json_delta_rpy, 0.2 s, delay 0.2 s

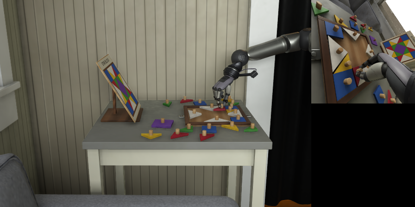R 476 -229 32, 0 0 -100, 69 73 0, 1, tips 13 31 105, 13 52 105, 6 38 53, -9 36 47. Base. Camera 363 1117 406, 27 -93 -27, -96 -27 -2

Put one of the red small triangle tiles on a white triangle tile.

{"arm": {"grip": 0.00}}
